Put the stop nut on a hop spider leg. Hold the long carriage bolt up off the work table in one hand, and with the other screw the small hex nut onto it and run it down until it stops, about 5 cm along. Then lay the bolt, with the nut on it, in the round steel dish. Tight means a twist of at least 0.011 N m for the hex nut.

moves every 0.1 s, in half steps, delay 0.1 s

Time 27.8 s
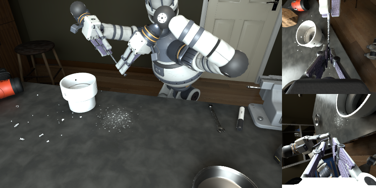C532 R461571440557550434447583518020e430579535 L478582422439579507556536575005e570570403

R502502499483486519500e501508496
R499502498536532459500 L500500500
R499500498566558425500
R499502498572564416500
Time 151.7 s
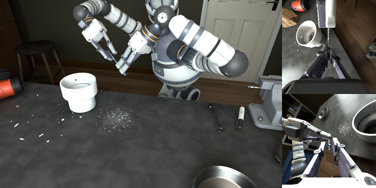C532 R464574436557550434427567488021e442550541 L478582422439579507555536575005e570570403

R501500502445450565500
R499502503430438581500
R498500501428438582500e477532500
R500500500426436584500
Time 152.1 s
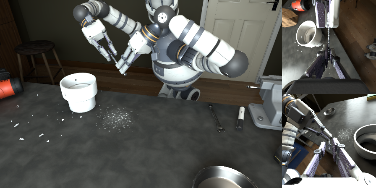C532 R464574437557550434419520445021e438554541 L478582422439579507555536575005e570570403

R500500500428436584500
R500502500428436584500e481538494
R500502500426436584500
R497502499428438584500
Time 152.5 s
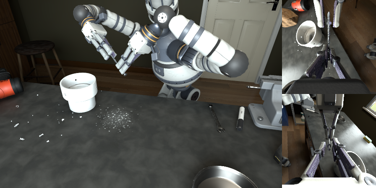C532 R464574437557550434460447425021e434561540 L478582422439579507555536575005e570570403

R500500500426436584500
R500500500428436584500
R500500500428436584500e490532491
R499500498428436584500
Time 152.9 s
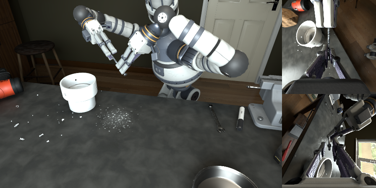C532 R464574437557550434531413461021e432567539 L478582422439579507555536575005e570570403

R499500498428436584500
R499500498428436584500e495530487
R500500500428438584500
R499500498428438584500
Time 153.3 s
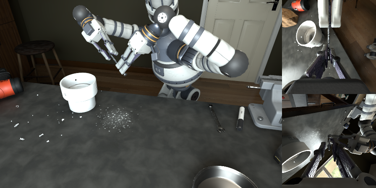C532 R464574436557550435579444526021e431573536 L478582422439579507555536575005e570570403

R502498499428436584500e499526485 Le500500500
R502498499426436584500
R500500500426436584500
R500500500428436584500
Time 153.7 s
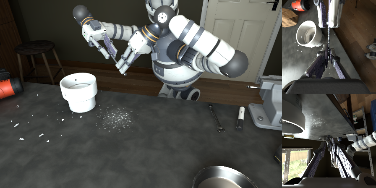C532 R464574436557550434568516571021e431577534 L478582422439579507555536575005e570570403

R500500500428436584500e502522487
R502500499428436584500
R502500499426436584500
R502500499428438584500e502520489
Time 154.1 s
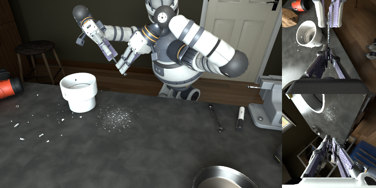C532 R464574436557550435507576564021e431581531 L478582422439579507555536575005e570570403

R500500500428438584480
R500500500428436584500
R500500500438444574500e504516492
R500500500483486519500
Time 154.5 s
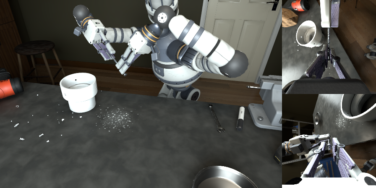C532 R464574436557550435441580510019e432584529 L478582422439579507555536575005e570570403

R502500499534530460500
R500500500566556423500e497486510
R500500500572562416500
R499500498572564416500e498486507
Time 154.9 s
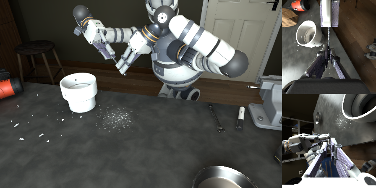C532 R464574436557550435469587539010e431582531 L478582422439579507556536575005e570570403

R500500500572564418500
R500500500572564416500
R500502500572564416500e498480511
R498500501572562416500
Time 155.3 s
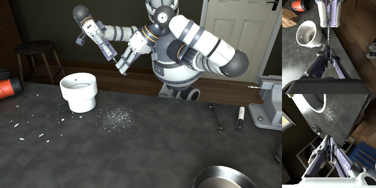C532 R464574436557549434540553574009e431579533 L478582422439579507555536575005e570570403

R500500500572562416500e500484506
R500500500572564416500
R500500500574564416500
R500500500574562416500
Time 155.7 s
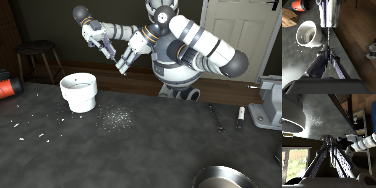C532 R464574436557549434579490560009e431576535 L478582422439579507555536575005e570570403

R500500500574564416500e503476509
R500500500572564416500
R501500502572564416500
R500500500572564416500
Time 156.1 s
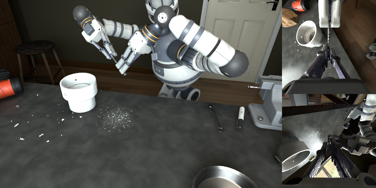C532 R464574436557549434562422495009e432569538 L478582422439579507555536575005e570570403

R500500500572562418500
R502500499572562418500e511470507
R500500500572562418500
R501500502572564416500
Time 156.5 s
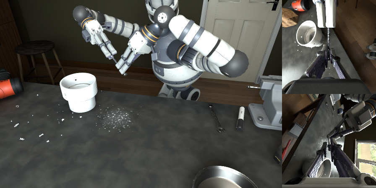C532 R464574436557550435498422438009e434563539 L478582422439579507555536575005e570570403

R500498500572564416500e512472509
R502498499572564418500
R502498499574564416500
R502500499572564418500
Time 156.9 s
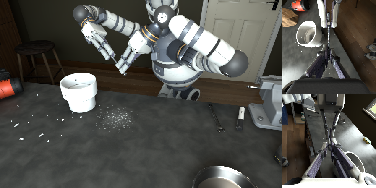C532 R464574436557550434435479427009e437557541 L478582422439579507555536575005e570570403

R500500500574564416511e520470501
R500500500574564416500
R499500498569560421500
R500498500544538452500
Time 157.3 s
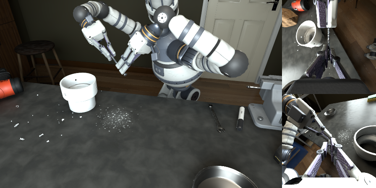C532 R465574436557549434419545463009e440552541 L478582422439579507555536575005e570570403

R500498500518516480500
hold
hold
hold
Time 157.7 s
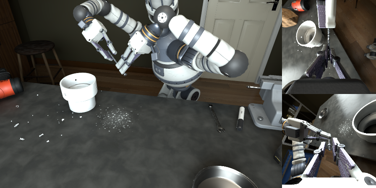C532 R465574436557550434427567488021e442549541 L478582422439579507555536575005e570570403

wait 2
R500502500472476534500e485516501
R500502500443450566500
R498502501430438581500
R499502503428436584500
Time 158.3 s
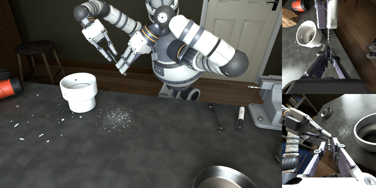C532 R465574436557550434419546465021e440552541 L478582422439579507555536575005e570570403

R501500502428436584500e480534499
R500500500428436584500
R497502499426436584500
R500500500428438582500
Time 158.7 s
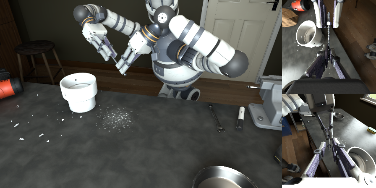C532 R464574436557550435446463425021e435560540 L478582422439579507555536575005e570570403

R500502500428438582500e485534493
R500500500428436584500
R499502498428436584500
R499500498428436584500e491532488
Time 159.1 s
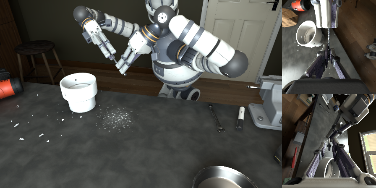C532 R464574436557550434514416448021e433566539 L478582422439579507555536575005e570570403

R500500500428438584500
R499500498428438584500
R500500500428436584500e495530485
R499500498428436584500
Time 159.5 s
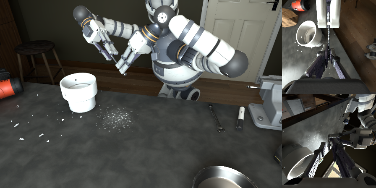C532 R464574436557550434572431510021e431572536 L478582422439579507555536575005e570570403

R499500498428438584500
R502498499428438584500
R502498499428436584500e500528487
R500500500428436584500
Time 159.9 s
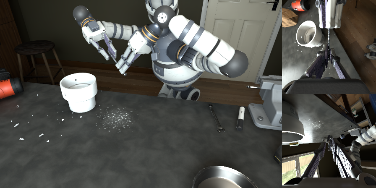C532 R464574436556550434577498564021e431577534 L478582422439579507555536575005e570570403

R499500498428438582500
R502498499428436584500
R503500501428436584500e502520489
R500500500428438584500
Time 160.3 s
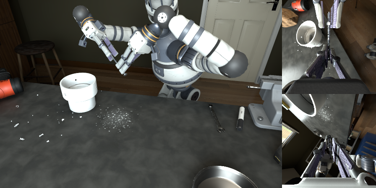C532 R464574436557550435524566571021e431581531 L478582422439579507555536575005e570570403

R500500500428438584500e502518489
R502500499428436584480
R503500501428436584500e504518488
R500500500437444572500
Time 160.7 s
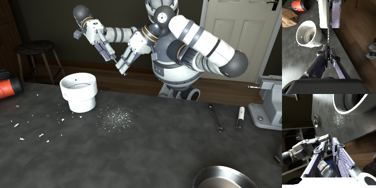C532 R465574436557550435454585526021e432584529 L478582422439579507555536575005e570570403

R500500500483486519500
R499502498536532459500e495482517
R500500500566558425500
R498500501574564416500
